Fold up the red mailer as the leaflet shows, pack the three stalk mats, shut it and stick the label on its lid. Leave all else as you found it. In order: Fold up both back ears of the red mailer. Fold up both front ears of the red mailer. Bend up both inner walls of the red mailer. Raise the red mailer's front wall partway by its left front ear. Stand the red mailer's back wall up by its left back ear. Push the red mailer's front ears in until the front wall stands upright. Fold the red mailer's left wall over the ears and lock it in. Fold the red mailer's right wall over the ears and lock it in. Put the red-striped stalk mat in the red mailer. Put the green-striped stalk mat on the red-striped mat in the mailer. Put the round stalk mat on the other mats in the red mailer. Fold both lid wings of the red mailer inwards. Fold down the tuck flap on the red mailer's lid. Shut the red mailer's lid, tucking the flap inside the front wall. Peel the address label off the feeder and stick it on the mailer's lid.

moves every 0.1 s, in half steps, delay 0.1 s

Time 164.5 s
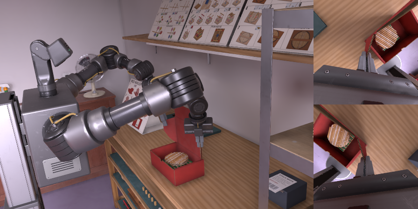C518 R534638529508596528598498479003e514554451 L502638593527596490460502408002e437553638

R474504507505548496500 L490502475501450494500
R475504510505550496500 L492504476501450494500
R477504510506550496500e495490531 L495504475499450493500
R477506510507550495500 L495504475500450491500
R478506511509550496500 L497504476500450491500
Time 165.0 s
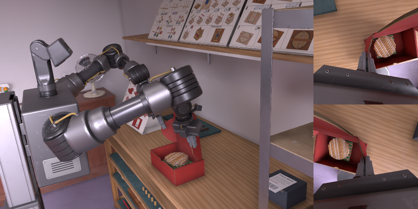C518 R528639531524594525578497438003e514553456 L499639587535594505505503400002e443551630

R477506513510550494500 L499506475498450490500
R481506515510550494500 L501506476497450487500e535486437
R482508513514546491500 L498510477499454484500e530472423
R479518502517530480500 L488518480508470475500e533480418
R473528491520512465500e486500562 L477528484517488464500e539492398
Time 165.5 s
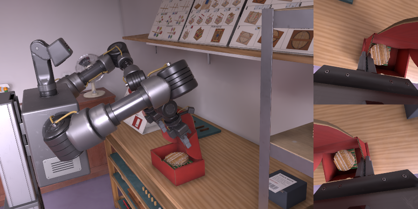C518 R523640534540590520544500410003e512551469 L499640581539590520547499412002e452547614

R474532485520502461500e473496587 L473532486521498459500e543494365
R477530488518500464500e460498612 L476530490519500463500e541500337
R486518493511500479500e467500586 L485518494512498477500e525506380
Le510504446
R500502500500502500500
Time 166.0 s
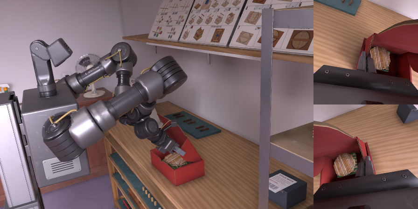C518 R517647532564570532541504409003e506552490 L494647577563570534551496414002e461546583

R502502501 L501502503
hold
R500500500500502500514
hold
hold
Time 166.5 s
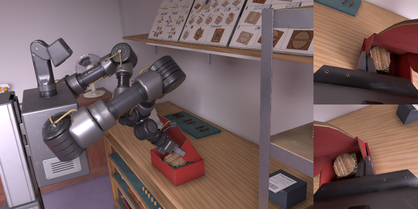C518 R517647532565569531541503409003e505552491 L494647577563570534551496414002e461546582

hold
R496496498502498501500
R484480487507490504500
R473462475515484510520
R476456472522492523500
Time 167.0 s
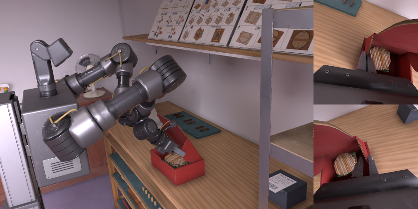C518 R516646531563570534543506410017e506551488 L494647578563570535551496414002e461546582

R488458480526502538500
R497462489528508546500
R500464496529510549500
R501468498529512549500
R503470499529512549500
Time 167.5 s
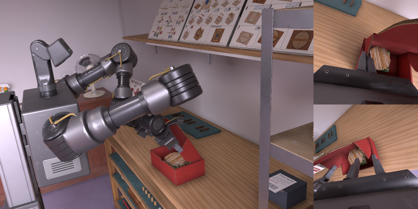C518 R512636526541576550534538414037e514552446 L494647577563570535551496414002e461546582

R504474500530514547500
R507476499529514549500e488542410
R507482499528514550500e486540423
R508482502528514550500
R508484502527514548500
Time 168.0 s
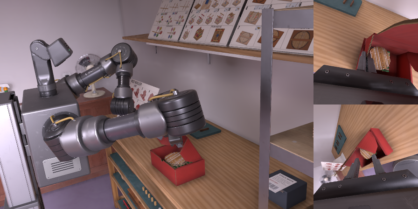C518 R514629526516574566500567425037e511563421 L494647577563570535551497414002e461546582

R508484502525514549500
R508484502525512549500
R508486502524510550500
R508486502524508550500
R507486504524506550500
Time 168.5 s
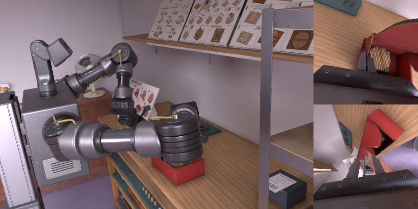C518 R516625527494559580460573444037e509574409 L494647577563570535551497414002e461546582

R507484504522504549500
R505484503519502550500
R505484503519500550500
R505484503517498549500e504532502
R504488502513496531500
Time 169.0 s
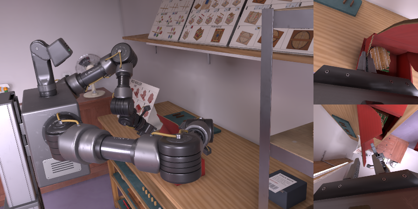C518 R517621527475536590429556458037e508585406 L494647577563570535551497414002e461546582

R501496503505498512500
R499500502
R497500501500500500500
hold
R497502514501500498496
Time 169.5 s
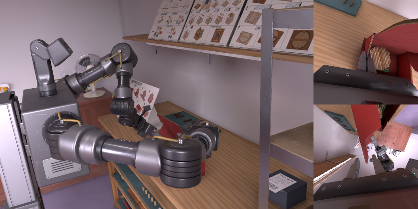C518 R518620528469527591422547459037e508588407 L494647577563570535551497414002e461546582

R491508543502498496500
R488514559502496496488
R488514550
R492508529501500498476
hold
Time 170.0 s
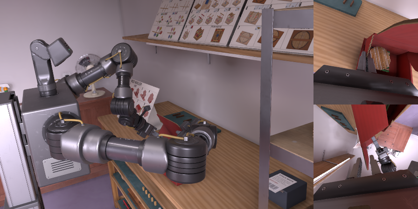C518 R516622537468527591424549458025e512590414 L494647578563570535551497414002e461546581

hold
hold
L500500500500500500514
hold
hold
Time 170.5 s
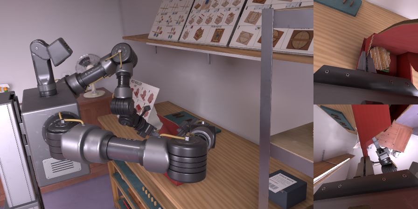C518 R515622538468527591424550459003e512590416 L494647577563570535551497414002e461546581

hold
L490492497495504497500
L471472492488514494500
L452458511484516496500
L439456554484510510500
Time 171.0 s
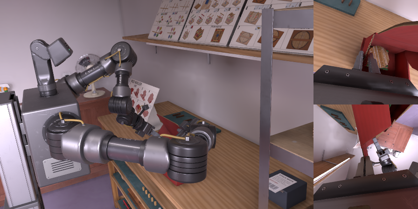C518 R515622538468526591424550459003e512590416 L492645577565570529548492412016e460544584

R494504499505500491500 L453454586482494518500
R486512497515500472500 L493446593479474519500
R480518492526500455500 L528434568476460517500
R480522485529500448500e486526475 L546428524475452514500e436456532
R481522484530500446500e487526477 L552426477474446511500e477454470
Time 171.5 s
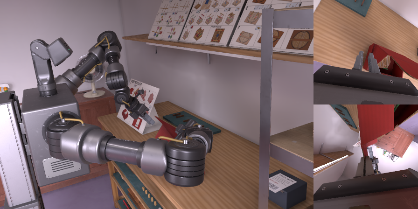C518 R513624538473523593434566464003e511593412 L486631594554581523559483421016e439533620

R483522485529500448500 L552434439474444507500e510460433
R483522489530500446500 L546444416472444501540e525470416
R484524492530500446500 L537458398472444497540
R486524493530500446500 L526470388473442495540
R488524492532500447500 L514486386473442495540
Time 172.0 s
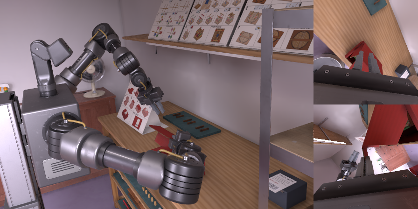C518 R508630535480510598474595485003e507601408 L498615578538589524589471465021e440524605

R490526493532500447500 L503500389472442493536
R491528495530500446500 L493510395472442493500
R490526497529500448500e497536514 L483518406472442493500e525516443
R493526496529500448500 L473528417471442492500e523518456
R495526497530500446500 L473528434477452493500
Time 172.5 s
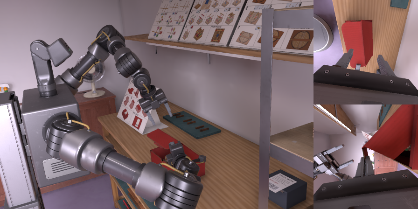C518 R505636533481493598521597511003e505611409 L498615550531593520591465522072e448527585

R498526499530500446500 L485516468486474497500
R499524502530500446500 L504518488496494500500
R501524503529500448500 L520542492
R497518501519500467500 L531564487
R493506496498500504500 L538572483
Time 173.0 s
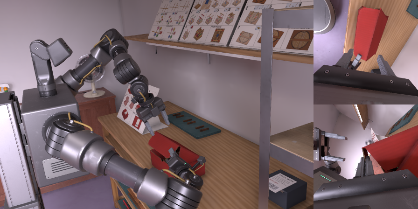C518 R505643533473478594562571534003e505621415 L496623541530594517583465544072e453532580

R489496495481500537500 L530566486
R489490495473500552500e497474471 L514554491
R491488495477500544530 L504536497
R495492497488500523500
R498498499496500507500 L499504502
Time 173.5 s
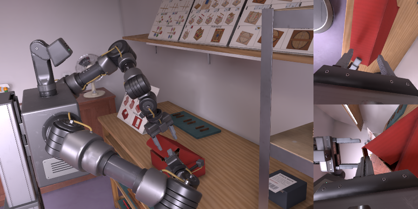C518 R503642532478485596543587523003e505617411 L502638538530594517583466544072e460543576

hold
hold
L500500500
R503500490
R507504470
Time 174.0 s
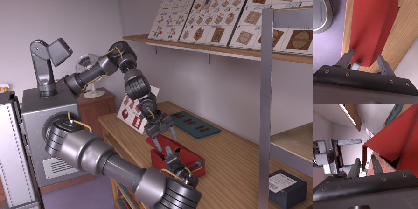C518 R503642532479486597540589522033e504617410 L502638538530594517583466544072e460544576

R512508446
R516510425
R533510440496498491468
R563508487489496469500
R588504534484492452500e546456551
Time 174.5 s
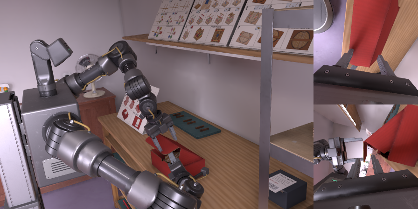C518 R507644518478487597542588521033e500614401 L502638538530594517583466544072e460544576

R598506555481488445500e558448575
R594510557478488446500e555448582
R587512558481486445500e550450591
R581516557483484446500e546450602
R575520559482482448500
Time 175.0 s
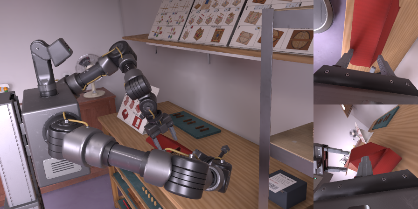C518 R530647530469514594576563516000e513602419 L502638538530594517583466544072e460544576

R568524560482480448500
R558528557481478450500
R546534551483474451500
R531540545484472452500
R510550537484468453500
